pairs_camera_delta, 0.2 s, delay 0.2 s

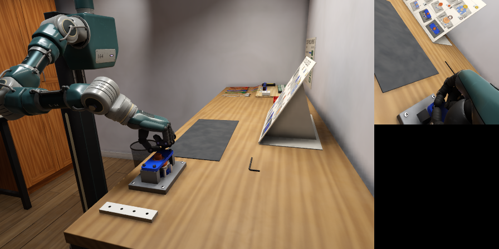R -68 76 668, 22 92 33, 95 -28 15, 0, tips 16 37 106, 20 54 107, 7 44 72, -10 41 63, -21 41 57. Base. Camera 318, -6 -95 -30

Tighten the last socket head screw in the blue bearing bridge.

position x=+0 y=+0 z=+0 grip=+3 thumb thumb_x=-1 thumb_y=-4 thumb_z=-1 index index_x=+1 index_y=+5 index_z=+0 middle middle_x=+0 middle_y=+0 middle_z=-1 ring ring_x=+0 ring_y=+0 ring_z=+0 little little_x=+0 little_y=+0 little_z=+0 | base forward=+0 left=+0 turn_left=+0.0
